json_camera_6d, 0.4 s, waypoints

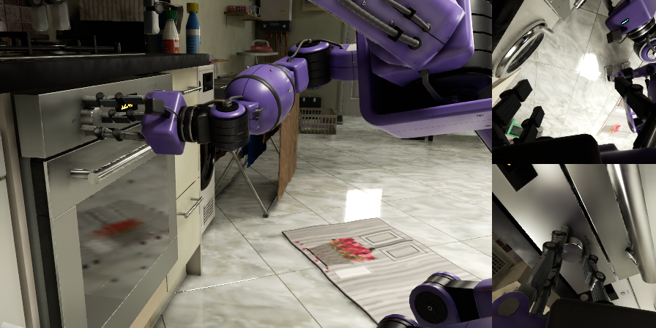R -273 -81 795, -98 -6 17, -13 89 -44, 32. L -180 -169 556, -1 97 26, 68 -18 71, 128. Camera 936, 1 -97 -26
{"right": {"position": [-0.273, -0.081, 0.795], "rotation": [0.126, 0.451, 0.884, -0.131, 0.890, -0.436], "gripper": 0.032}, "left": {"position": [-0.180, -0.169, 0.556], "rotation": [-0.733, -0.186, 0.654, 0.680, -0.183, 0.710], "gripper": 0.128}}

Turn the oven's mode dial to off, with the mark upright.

{"right": {"position": [-0.273, -0.080, 0.798], "rotation": [0.181, -0.315, 0.932, -0.003, 0.947, 0.321], "gripper": 0.024}, "left": {"position": [-0.180, -0.169, 0.556], "rotation": [-0.733, -0.186, 0.654, 0.680, -0.183, 0.710], "gripper": 0.128}}
